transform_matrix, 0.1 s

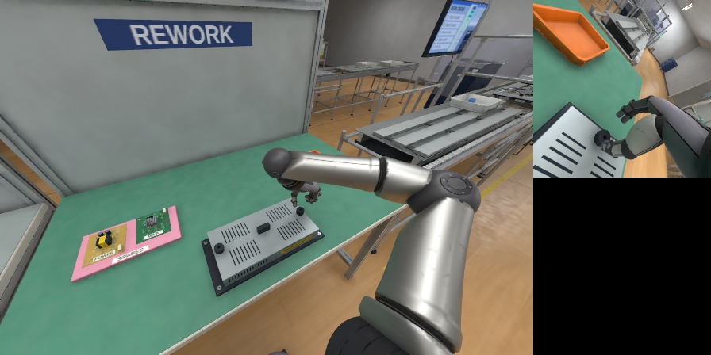R 408 -320 900, 0 0 -100, -13 -99 0, 41, tips 12 12 105, 20 66 105, 5 66 105, -9 34 56. Base. Camera 126 -42 1306, 68 -36 -63, -47 -88 0
matrix: 0.992 -0.129 -0.001 0.408 -0.129 -0.992 0.000 -0.320 -0.001 0.000 -1.000 0.900; gripper: 0.041; thumb: 0.012 0.012 0.105; index: 0.020 0.066 0.105; middle: 0.005 0.066 0.105; ring: -0.009 0.034 0.056
base: 0.000 0.000 0.000

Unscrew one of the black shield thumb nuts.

matrix: 0.992 -0.124 0.000 0.407 -0.124 -0.992 0.002 -0.318 -0.001 -0.002 -1.000 0.895; gripper: 0.042; index: 0.020 0.067 0.106
